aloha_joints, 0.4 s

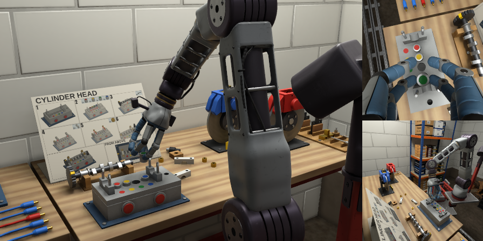R joints 75 10 115 35 59 -18, 551 -404 166, 48 10 -87, 23 -97 1, 18, tips 18 -17 147, 18 17 147, -18 18 147, -18 -18 147. Torso joints 277. Base. Camera 550 650 591, -11 -95 -30, -99 12 -1
[1.314, 0.178, 2.008, 0.617, 1.023, -0.320, 0.14, 0.018, -0.017, 0.147, 0.018, 0.017, 0.147, -0.018, 0.018, 0.147, -0.018, -0.018, 0.147, 0.277, 0.000, 0.000, 0.000]

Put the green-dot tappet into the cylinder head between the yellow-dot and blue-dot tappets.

[1.258, 0.242, 2.061, 0.679, 0.924, -0.394, 0.14, 0.018, -0.017, 0.147, 0.018, 0.017, 0.146, -0.018, 0.011, 0.145, -0.018, -0.011, 0.145, 0.277, 0.000, 0.000, 0.000]
